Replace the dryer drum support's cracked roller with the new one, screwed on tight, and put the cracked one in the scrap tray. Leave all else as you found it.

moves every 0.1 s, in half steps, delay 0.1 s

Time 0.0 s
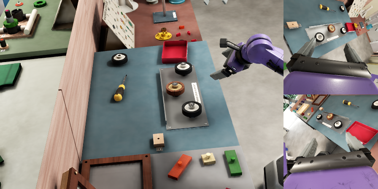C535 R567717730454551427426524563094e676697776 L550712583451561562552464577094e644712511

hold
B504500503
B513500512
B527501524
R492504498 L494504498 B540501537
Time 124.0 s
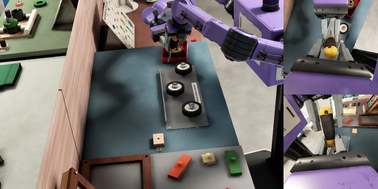C535 R513726648538527411408500461030e550693755 L514718645481587546597509524056e560670544

R496502500503502501500 L515422441500500500538
R482508501508504502500 L514424423
R463518504517510502500 L511436409
R439530506527514503500 L505452399
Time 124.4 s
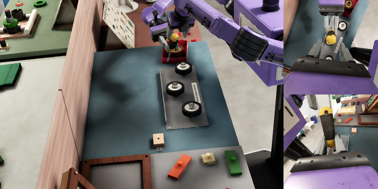C535 R511727648537529412408500462030e550693755 L516705635480587546597509524056e566668538

R423538509537520505500 L499468404500500500500
R412544510541522504500 L498480423
R409544514542522506500 L498488451
R409546517542522506500e466468460 L501494477
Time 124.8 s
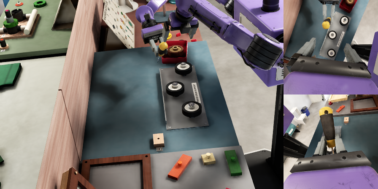C535 R498734650527548416404506473030e546688750 L517700620480586546597510524094e574669528

R407544518542522506500 Le507492501
R409544517542524506500
R409544517542524506500
R410544516543524508500
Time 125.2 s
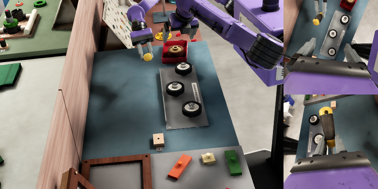C535 R483742653515568428401508487030e539682742 L517699618480587546597509524094e576668527

R410544516542524506500
R413546517542524506500
R417550519542522506500 L500500500
R423558518540520505500
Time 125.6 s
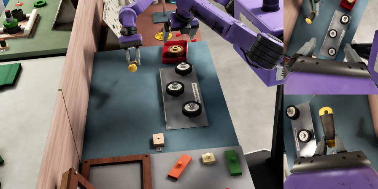C535 R467749655504584446400506503030e533676731 L517699618480587546597510524094e576668527

R433568515535518505500
R441584513525514504500
R453594510518510504500e463538443
R462602510513506502500
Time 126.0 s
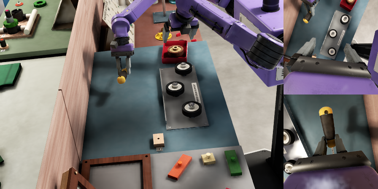C535 R456761658497593464401502513030e526677717 L517699618480587546597510524094e576668527

R472598507510506501500
R482586505508504502500
R490564503
R497540502
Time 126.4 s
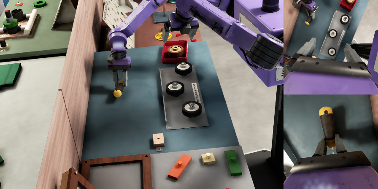C535 R451777659495595469401500516030e520685710 L516699618480587546597510524094e577668527

R498522501
hold
hold
hold
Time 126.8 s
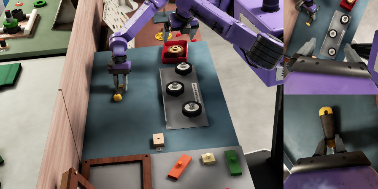C535 R450782659495595470401500516030e519689709 L517699618480587546597510524094e576668527

R502500499500500500526
hold
hold
hold
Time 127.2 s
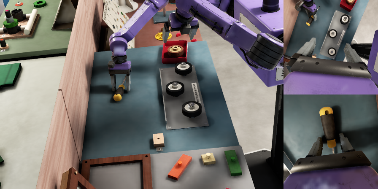C535 R451782659495595470401500516056e519689709 L517699618480587546597510524094e576668527

R500490504
R500472509
R502442515500500500538
R503410517
R503384514e528434517
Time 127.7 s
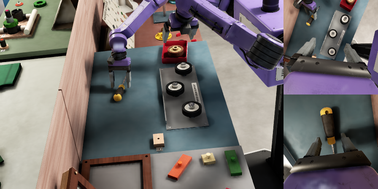C535 R451776661494595469401499516080e520686710 L516699618480587546597509524094e576668527

R503370510
R502382503
R503406501
R502442499
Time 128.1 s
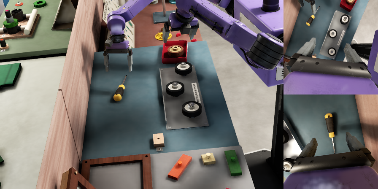C535 R451755662494595469401499516094e525675713 L517699618480587546597510524094e576668527

R500470500
hold
hold
hold
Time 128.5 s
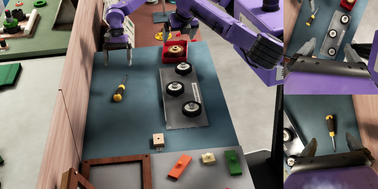C535 R451750662495595470401500516094e527673714 L517699618480587546597510524094e576668527

hold
hold
hold
hold
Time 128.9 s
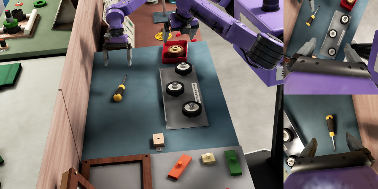C535 R451750662495595470401500516094e526673714 L517699618480587546597510524094e576668527

hold
hold
hold
hold
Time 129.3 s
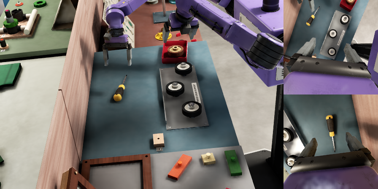C535 R451750662495595470401500516094e526673714 L517699618480587546597510524094e576668527

done
